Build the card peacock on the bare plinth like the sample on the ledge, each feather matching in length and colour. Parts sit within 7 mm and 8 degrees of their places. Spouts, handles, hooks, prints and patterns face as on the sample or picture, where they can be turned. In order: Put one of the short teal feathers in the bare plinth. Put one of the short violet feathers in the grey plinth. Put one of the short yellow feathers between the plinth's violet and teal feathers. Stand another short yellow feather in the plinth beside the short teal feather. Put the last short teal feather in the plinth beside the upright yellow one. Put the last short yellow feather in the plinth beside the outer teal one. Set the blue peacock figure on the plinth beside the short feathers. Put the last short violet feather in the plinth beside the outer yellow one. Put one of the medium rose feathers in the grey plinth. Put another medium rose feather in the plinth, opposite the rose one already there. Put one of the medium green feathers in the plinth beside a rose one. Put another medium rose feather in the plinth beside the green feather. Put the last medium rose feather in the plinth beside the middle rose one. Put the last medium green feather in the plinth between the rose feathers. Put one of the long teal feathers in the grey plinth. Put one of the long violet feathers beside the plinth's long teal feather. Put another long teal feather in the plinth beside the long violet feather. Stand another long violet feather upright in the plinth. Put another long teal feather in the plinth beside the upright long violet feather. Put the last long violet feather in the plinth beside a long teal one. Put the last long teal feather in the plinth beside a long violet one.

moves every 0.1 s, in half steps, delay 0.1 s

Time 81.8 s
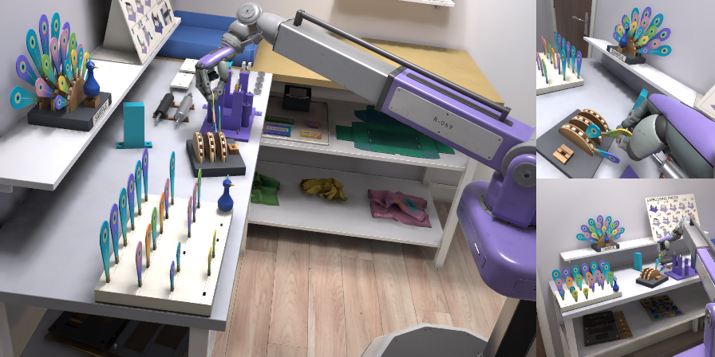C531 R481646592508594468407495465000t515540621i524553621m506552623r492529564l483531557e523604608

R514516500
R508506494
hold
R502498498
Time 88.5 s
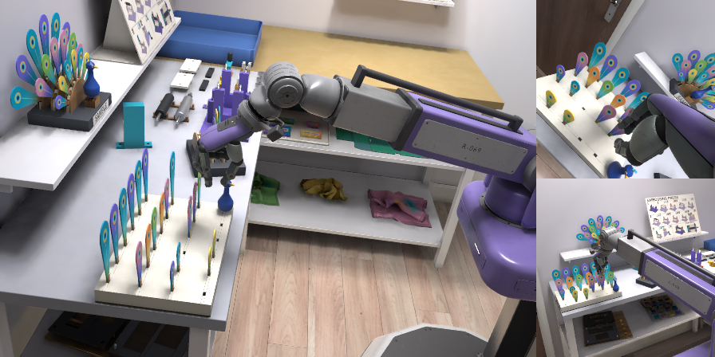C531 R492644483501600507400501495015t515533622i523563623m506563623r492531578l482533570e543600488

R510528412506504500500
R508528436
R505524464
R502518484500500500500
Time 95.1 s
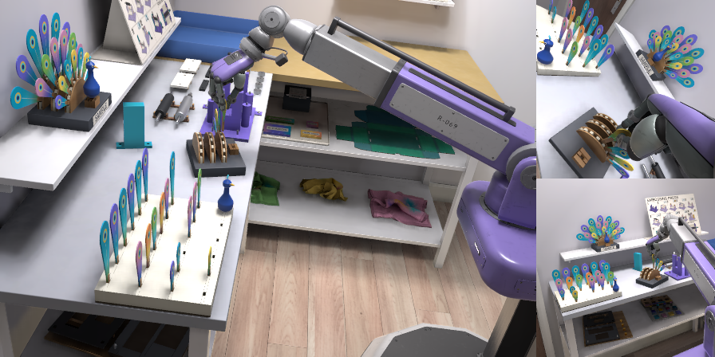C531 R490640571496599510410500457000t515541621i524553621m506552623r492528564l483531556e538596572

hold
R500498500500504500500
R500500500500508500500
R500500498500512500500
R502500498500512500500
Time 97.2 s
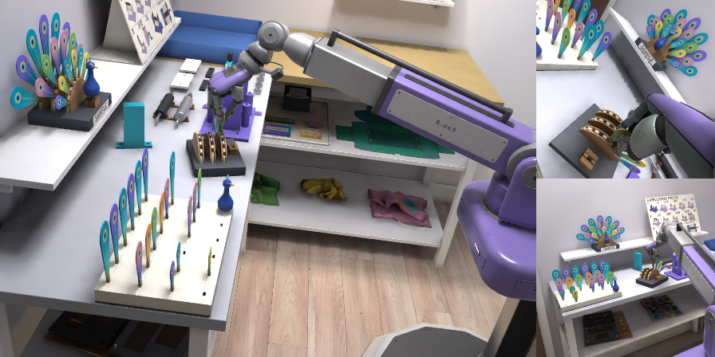C531 R489648571497599511406501467000t515541621i524553621m506551623r492528564l483531556e539602569

Rt502514494i498494498l501500501
hold
hold
hold
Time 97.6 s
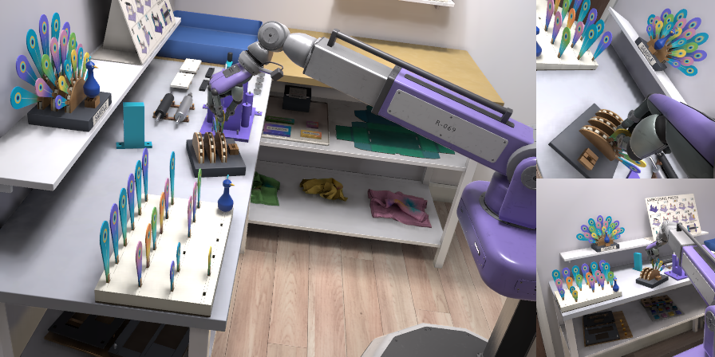C531 R490648570497599511406501467000t515541621i523553621m506551623r492528564l483531556e539602569

hold
R500498502t502512495i499495498m500494497
Rt501506498i500498499m500497499
R502498504t499500500i500499500m499500500r501500500l500500499
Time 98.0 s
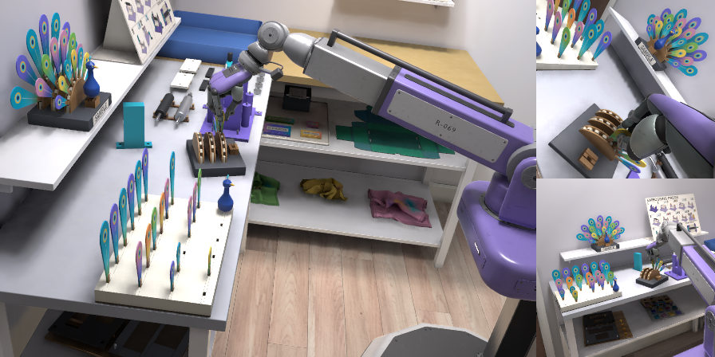C531 R489648571497599511406501467000t516540621i523554621m507552623r492528564l483531556e539602569

Rt500499500i499500500m500501500r501500500l501500500
R502498504i499500500r499500500l500500501
Rt500500499i500501500m500501499r499500500l500500501
R500500502t500499499i500502500m500502499
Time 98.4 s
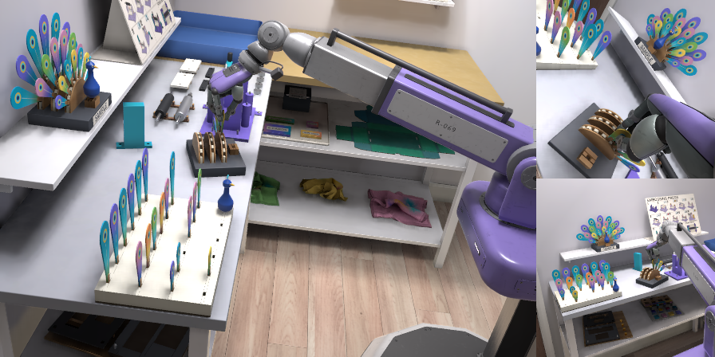C531 R489647571497599511406501467001t515538622i523555621m506553623r492528564l483531556e539602570

R500496502t500494499i500506501m500507499r500500502l500500502
R500478502t500493500i500507501m500509500r500501505l500500506
R502458496t500495501i501505501r500501506l500500510
R500444482i501503501l500500506
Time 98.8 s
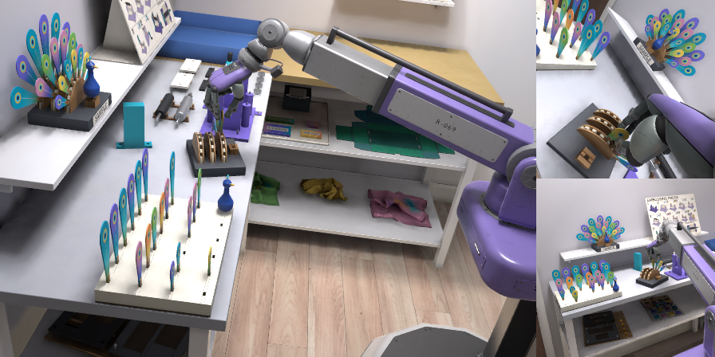C531 R489644571497599511406501467014t515532621i523561622m506562622r492529569l482531562e539599570

R499444460500502500500t500500501r499502505l501500506
R496458428498504500500r499502505l501500505
R493476398498506500500
R491492384496508500500r500501503l500501502
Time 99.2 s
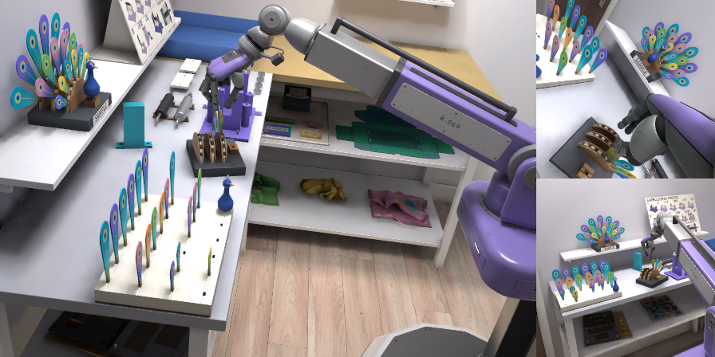C531 R488636558498599510405501469016t515532622i524563623m506563623r491531576l482531568e538592558

R491498380496510500500r500500502l500501502
R491500382496510500500
R491502380496510500500l500501502
R491504382496510500500
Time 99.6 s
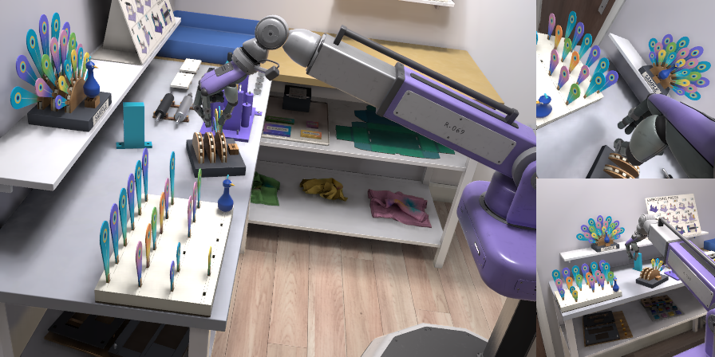C531 R486636533499600508403501476016t515532622i524563623m506563623r491531578l482531570e537592537

R491504380496510500500
R491502380496510500500
R491502382496510500500
R491504382494510500500
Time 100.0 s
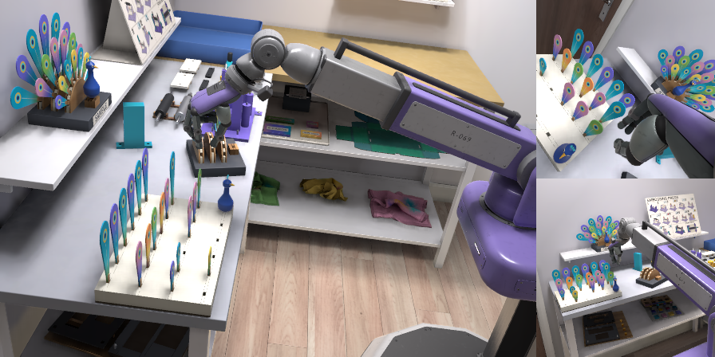C531 R484637509500600506401501483016t515532622i524563623m506563623r491531578l481532570e535593515

R491504382494510500500
R491504382496510500500
R489506382496510502500
R489510382496510502500
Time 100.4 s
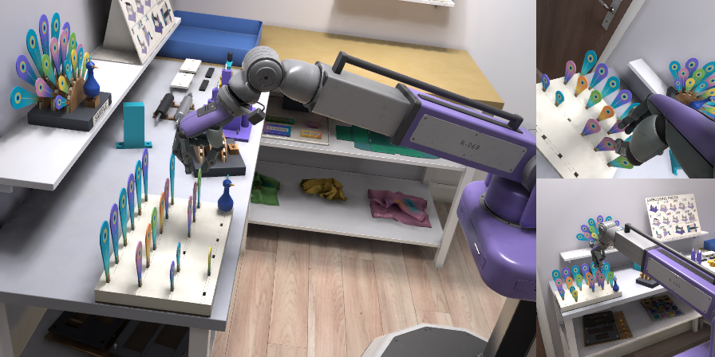C531 R482638487500600503401501489016t515532622i524563623m506563623r491531578l481532570e533594500

R491516386496510500500
R493524388496510500500
R493534396496508500500
R494542418496504500500
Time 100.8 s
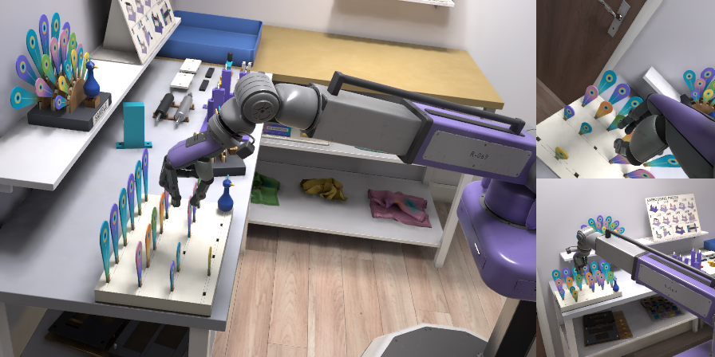C531 R479644461500600501400500497016t515532622i524563623m506563623r491531578l481532570e530599473

R495542448498502500500
R501536476
R502524490
R502512500
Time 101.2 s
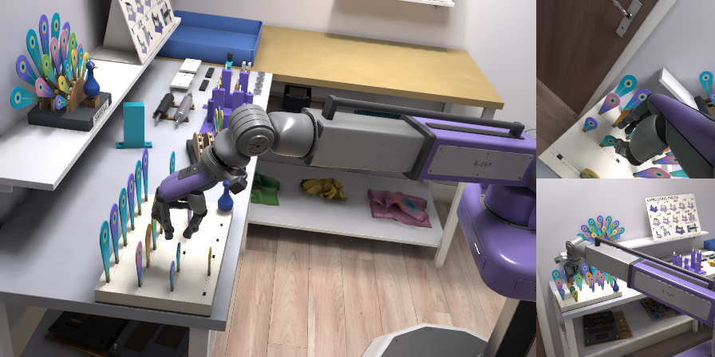C531 R478651453500600500400500498016t515532622i524563623m506563623r491531578l481532570e529605467

hold
hold
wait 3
R502496504
hold
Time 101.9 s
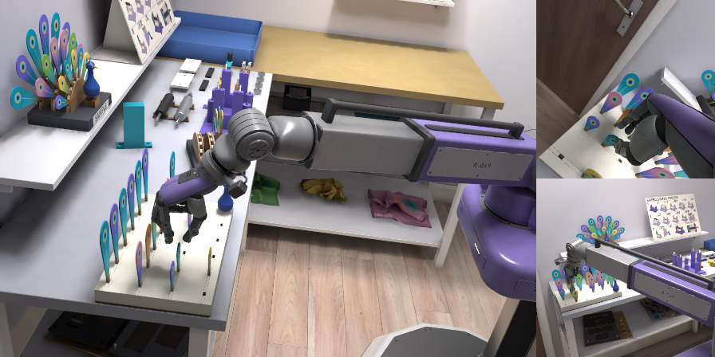C531 R478652453500600500400500498016t515532622i524563623m506563623r491531578l481532570e529606467

hold
hold
R502516502
R502536502t500502500i500497500m500499501
R502540502t500506500i500494499m500496500
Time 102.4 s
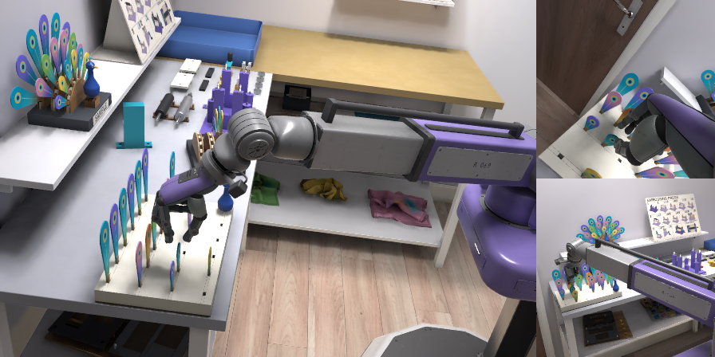C531 R478653453500600500400500498016t515532622i524563623m506563623r491531578l481532570e529606467

R502532502m500495500
R502518502t500505500i500495499m500494500
Rt500505500i500495499m500495500
Rt500505500i500495499m500495500
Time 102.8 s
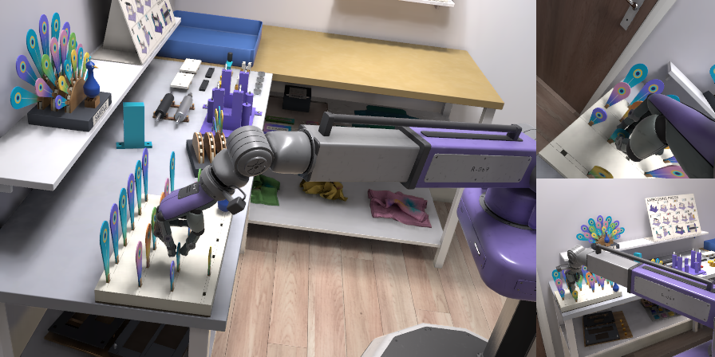C531 R479660453500600500400500498005t515538622i524557622m506558623r491531578l481532570e529613467

Rt500505500m500495500
Rt500505498m500498499r500500499
Rt501511494i498496498m500496497r500499496l501500497
Rt502516492i498494498m499494496l502499496
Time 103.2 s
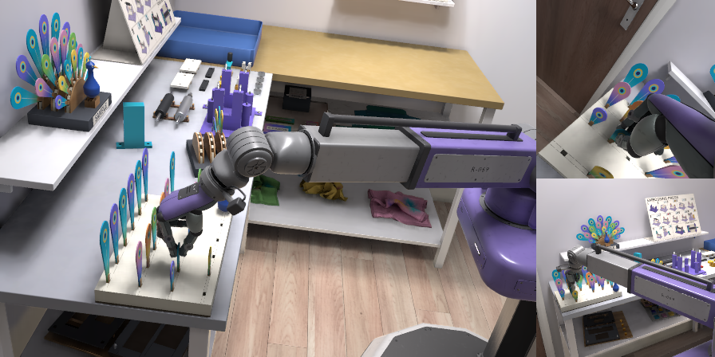C531 R479660453500600500400500498000t515540623i524554621m506554623r491531578l481532570e529613467

Rt502514493i498493498r500499496
Rr500499496l502500496
Ri498492497r500499496l502500496
R502494500r500499496l501500496
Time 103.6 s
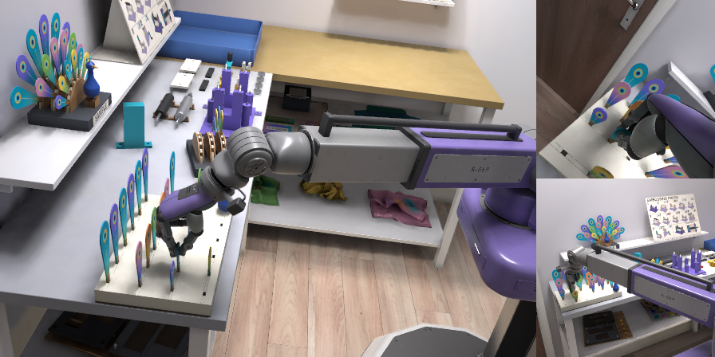C531 R479660453500600500400500498000t515541621i524553621m506554622r491530574l483531565e529613467

R502484500498500502500r500499496l501499496
R502470502
R502454504i499493498r500499496l500500497
R502438504
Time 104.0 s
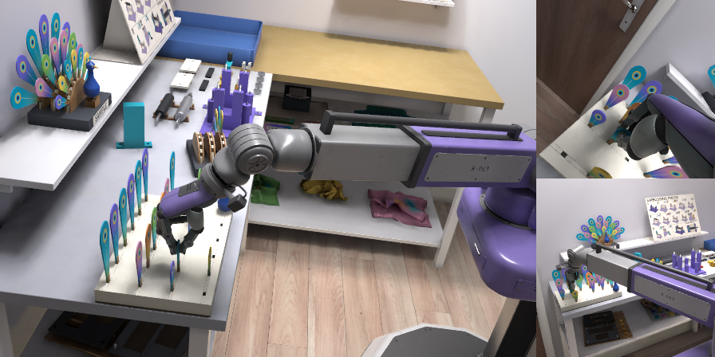C531 R479656453500600499400500498000t515541621i523553621m506553622r492529570l484530560e530609468

R504424510502498500500r500499496l500500498
R505408522504498500500r500500496l500501498
R509404542508496500500
R512412562510494500500
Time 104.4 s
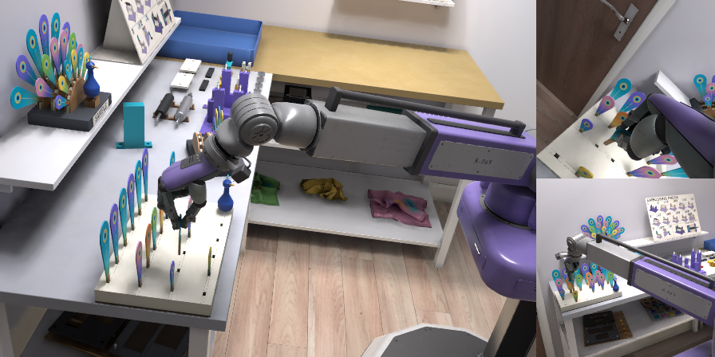C531 R479643455499600501400499497000t515541621i524553621m506553622r492528566l483531557e530598469

R514428578512492502500r500501497
R515444592512492502500
R519458605512492502500
R519474611512492500500
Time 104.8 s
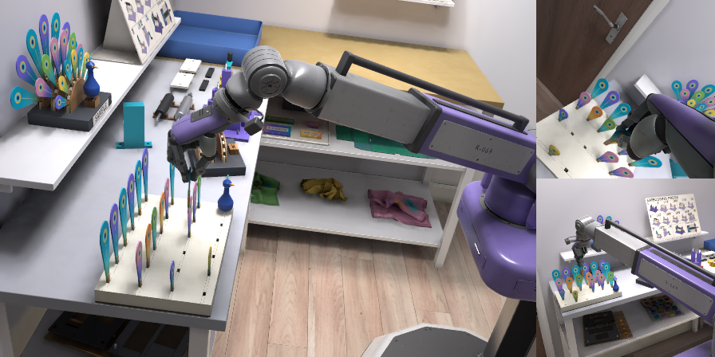C531 R482627473498600509400499492000t515541621i524553621m506553622r492529564l483531556e534584484

R519486613512492500500
R519494611512492502500
R519498613512492502500
R519504613514494502500
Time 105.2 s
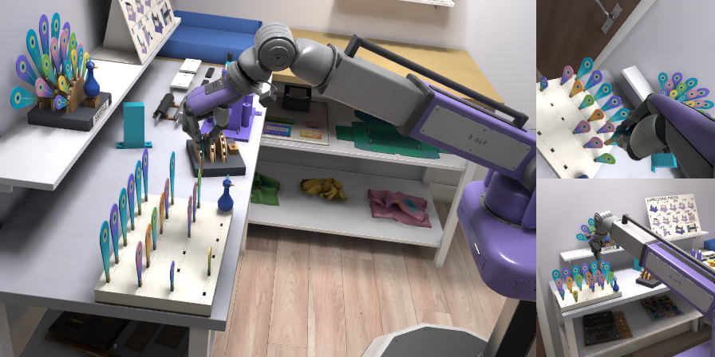C531 R485624493496599516401499486000t515541621i524553621m506553622r492529564l483531556e537583497

R519506613514494502500
R519508613512492502500
R519510613512492500500
R519514613512492500500
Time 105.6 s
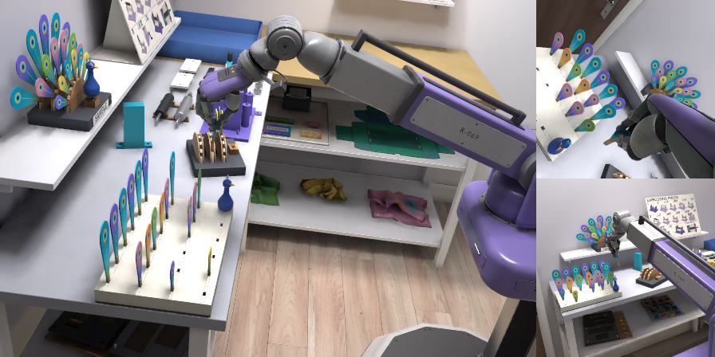C531 R489626519493597525402498480000t515541621i524553621m506553622r492529564l483531556e543586519

R517518611514492502500
R517522611514492502500
R515530606512494502500
R513538602510496502500
